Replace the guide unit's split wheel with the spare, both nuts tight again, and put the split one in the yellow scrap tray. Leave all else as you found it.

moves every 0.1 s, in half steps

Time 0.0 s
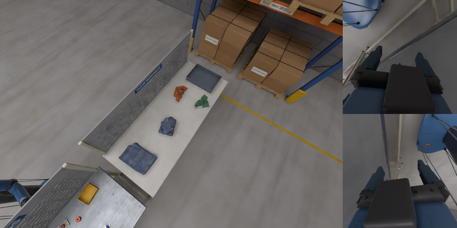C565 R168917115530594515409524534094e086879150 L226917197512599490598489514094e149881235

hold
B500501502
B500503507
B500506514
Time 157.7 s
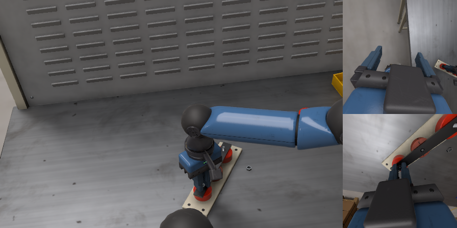C543 R493733436500600500577500564012e568658413 L460678341451586513519496598094e540687319

R503500500500386500500
R503500500500388500500
R503500500500388500500
R503500500500388500500
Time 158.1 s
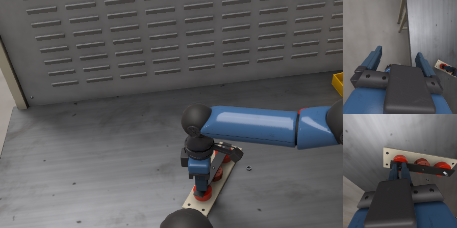C543 R493733436500600500501500600012e568659413 L460678341451586513519496598094e540687319

R502500501500388500500
R502500501501386498500
R502500501501386498500
R502500501500388500500
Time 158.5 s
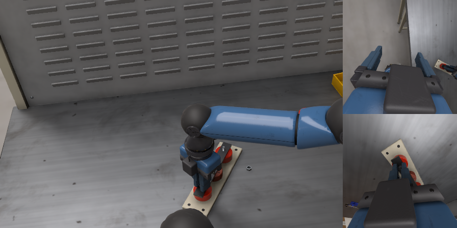C543 R493733436500600500424500565012e568658413 L460678341451586513519496598094e540687319

R502500501500388500500
R502500501500388500500
R502500501500386500500
R502500501500386500500
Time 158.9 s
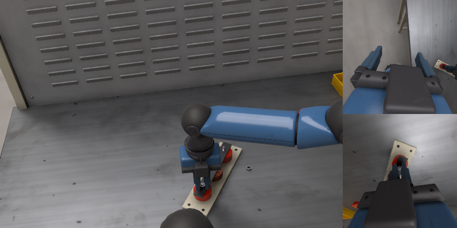C543 R493733436500600500401500483012e568658413 L460678341451586513519496598094e540687319

R502500501500388500500
R502500501500388500500
R502500501500394500500
R502500501500436500500
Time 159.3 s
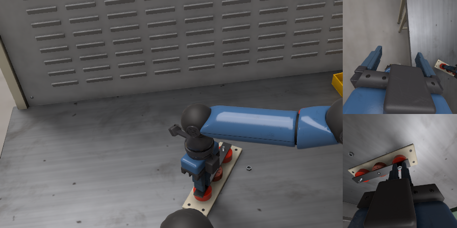C543 R493733436500600500447500415012e568658413 L460678341451586513519496598094e540687319

R502500501500478500500
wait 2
R502500501500502500510
R502500501500502500509
hold
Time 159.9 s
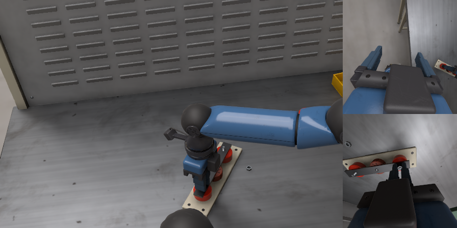C543 R493733436500600500456500410012e568658413 L460678341451586513519496598094e540687319

hold
hold
hold
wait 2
R498498499500508500500
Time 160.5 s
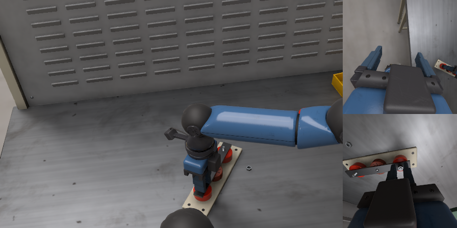C543 R494734436500600500456500410021e568658413 L460678341451586513519496598094e540688319

R498498499500548500500
R498500499500592500500
R500500500500610500500
R500498500500614500500
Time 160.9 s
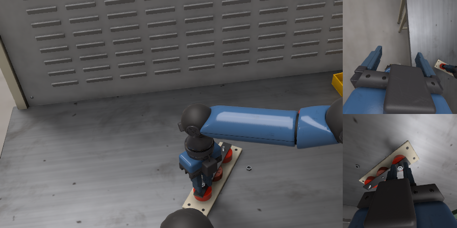C543 R493733436500600499414500450021e568658413 L460678341451586513519496598094e540687319

R502498501501614498500
R502500501501612498500
R501500498500612500500
R500500497500612500500
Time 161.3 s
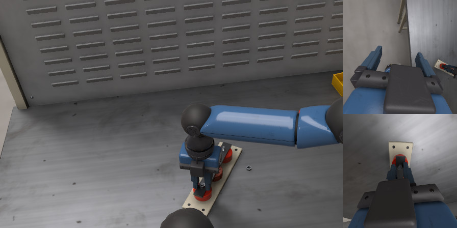C543 R494733436500600500406500534021e568658413 L460678341451586513519496598094e540687319

R500500500500612500500
R500498500500614500500
R500498500500614500500
R500500500501612498500
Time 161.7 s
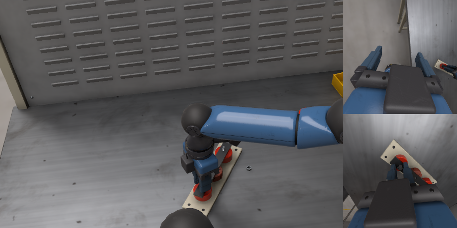C543 R493733436500600500466500594021e568658413 L460678341451586513519496598094e540687319

R500500500501612498500
R500498500500612500500
R500498500500614500500
R503500500500614500500
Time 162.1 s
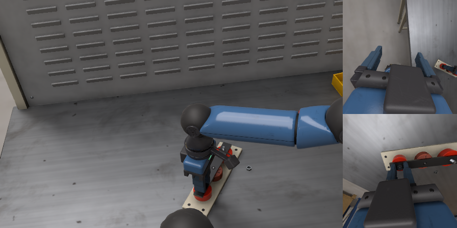C543 R493733436501600500550500587021e568658413 L460678341451586513519496598094e540687319

R500500500502612501500
R500500500500612500500
R500498500500614500500
R500500500500612500500
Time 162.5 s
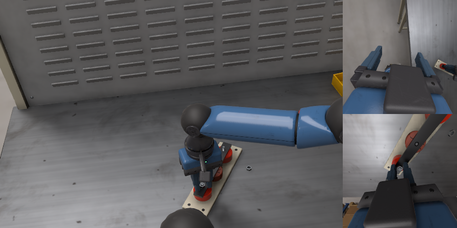C543 R493733436500600500598500517021e568658413 L460678341451586513519496598094e540687319

R501500498500612500500
R500498500500614500500
R500500500500612500500
R500500500500604500479
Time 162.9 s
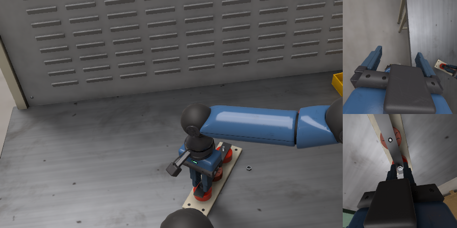C543 R493733436500600500577499436021e568658413 L460678341451586513519496598094e540687319

R500500500500564500500
R500498500502522501500
hold
hold
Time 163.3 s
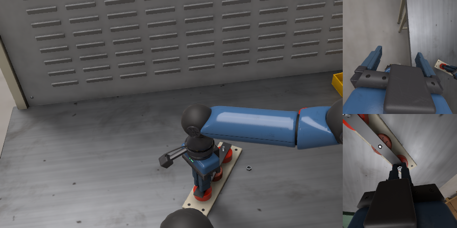C543 R493734436500600500555500417012e568658413 L460678341451586513519496598094e540688319

hold
R502498501500492500500
R502498501500452500500
R500498500500408500500
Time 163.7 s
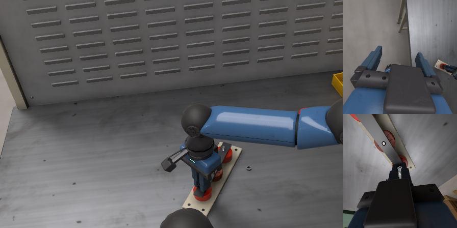C543 R493734436500600500575500434012e568658413 L460678341451586513519496598094e540687319

R500498500500390500500
R500498500500388500500
R503498500500388500500
R503498500500386500500
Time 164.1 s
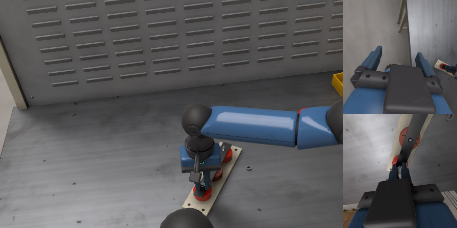C543 R493733436500600500599500514012e568659413 L460678341451586513519496598094e540688319

R503498500500388500500
R503498500500388500500
R503498500500386500500
R503498500501386498500
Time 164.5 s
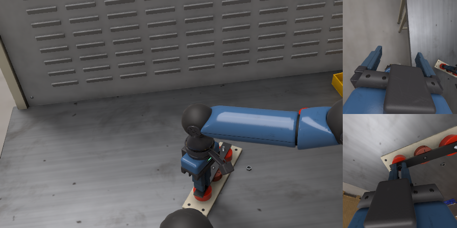C543 R493733436500600500552500585012e569659413 L460678341451586513519496598094e540687319

R503498500501388498500
R503498500500388500500
R503498500500386500500
R503498500501386498500
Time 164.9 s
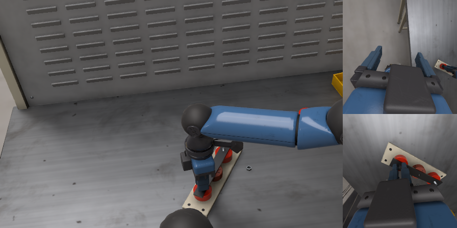C543 R493733436500600500468500595012e569659413 L460678341451586513519496598094e540687319

R502498501501388498500
R502498501500388500500
R502498501500386500500
R502498501500388500500
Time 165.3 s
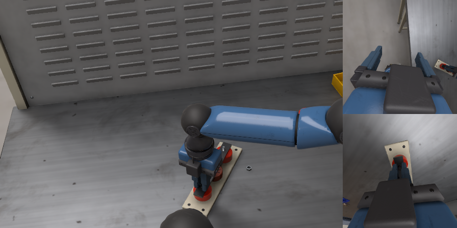C543 R493733436500600500407500537012e568658413 L460678341451586513519496598094e540687319

R502498501500388500500
R502498501500386500500
R502498501500386500500
R502498501500388500500
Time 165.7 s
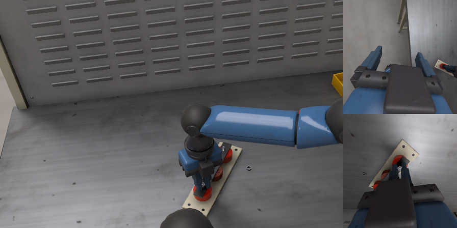C543 R493733436500600500412500453012e568658413 L460678341451586513519496598094e540687319

R502498501500388500500
R502498501500394500500
R502498501500434500500
hold
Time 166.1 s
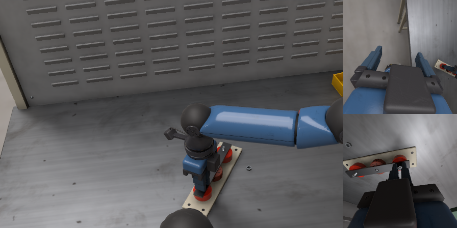C543 R493733436501600500456500410012e568658413 L460678341451586513519496598094e540687319

hold
hold
R502498501500500500510
R502498501500500500509
hold
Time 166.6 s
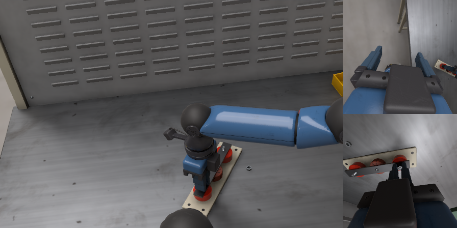C543 R493733436501600500456500410020e568658413 L460678341451586513519496598094e540687319

hold
hold
hold
R498500499500526500500
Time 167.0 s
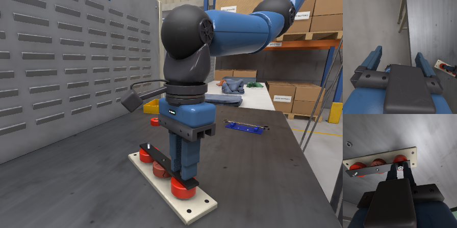C516 R510549319501600500555500416021e566474373 L577494244465586463423496564094e634504303

R500500498500572502500
R502500500500604502500
R502500502500612500500
R500498500500612500500
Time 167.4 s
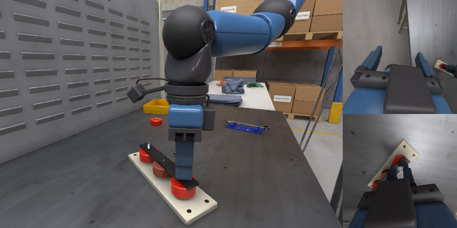C516 R510549319500600500480500402021e567475373 L577494243465586463423496564094e634504303

R500498500500614500500
R500500500500614500500
R500500500500614500500
R500500500500612500500
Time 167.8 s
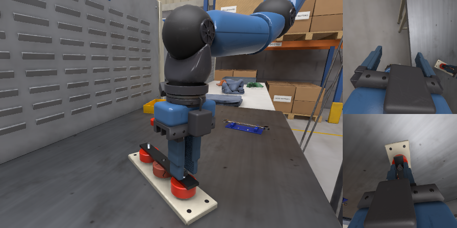C516 R510549319500600500412500452021e566475373 L577494243465586463423496564094e634504303

R500500500500612500500
R500498500500612500500
R500498500500612500500
R502500500500614500500
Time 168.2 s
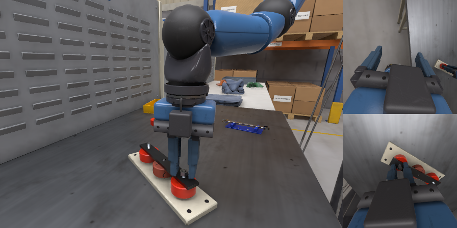C516 R510549319500600500407500536021e566475373 L577494243465586463423496564094e634504303

R502500500500614500500
R500500500500612500500
R500498500500612500500
R500498502500614500500
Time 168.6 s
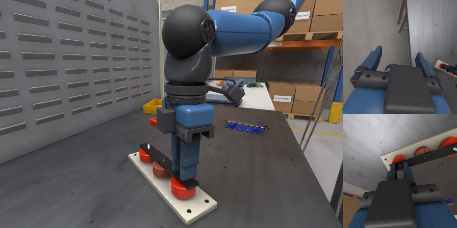C516 R510549319500600500468500595021e566475373 L577494243465586463423496564094e634504303

R500500502500614500500
R500500500500612500500
R500498500500612500500
R500498500500612500500
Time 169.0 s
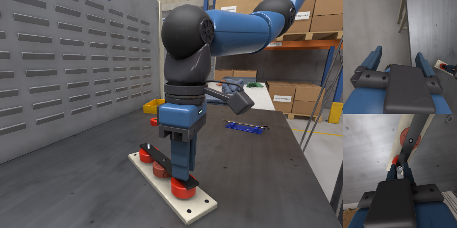C516 R510549319500600500552499585021e566474373 L577494243465586463423496564094e634504303

R500500500500612500500
R500500500500614500500
R502500500500614502500
R502500500500586502479
